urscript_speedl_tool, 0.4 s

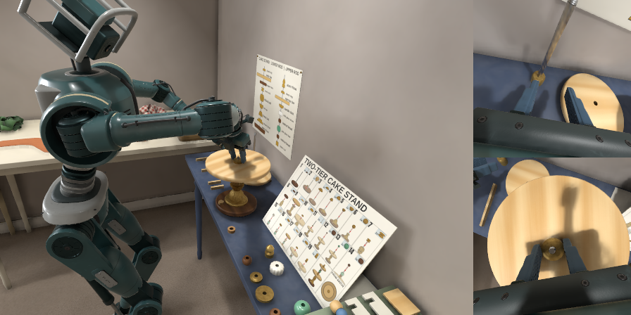R 27 514 1017, 20 93 29, 81 1 -58, 37. L 64 662 1351, 83 56 4, 16 -16 -97, 45. Base. Camera 735, 2 45 89, 100 -4 0

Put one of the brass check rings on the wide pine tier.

speedl(in_tool([0.000, 0.000, 0.000, 0.00, 0.00, 0.00]), a=5) # right
rq_move(198) # right
speedl(in_tool([0.003, -0.047, 0.046, 0.35, 0.10, 0.14]), a=5) # left
rq_move(151) # left
set_base([0.000, 0.000, 0.000])
